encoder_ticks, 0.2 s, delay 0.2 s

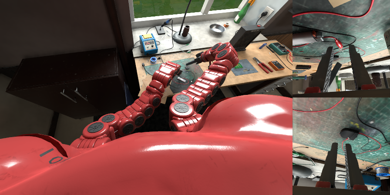R joints -5 21 34 9 62 -34 -65, 662 -452 22, 52 24 -82, -42 91 -1, 14. L joints -9 17 -28 13 -29 -23 -8, 605 -349 11, 44 -54 -72, 77 63 0, 30. Torso joints 506. Camera 146 -14 591, 44 -8 -89, -18 -98 0
1996,2287,2439,2152,2749,1666,1311,14,1947,2244,1729,2196,1723,1783,1962,30,506

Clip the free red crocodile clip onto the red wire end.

2036,2283,2427,2158,2785,1659,1286,14,1947,2244,1729,2196,1723,1783,1963,30,506
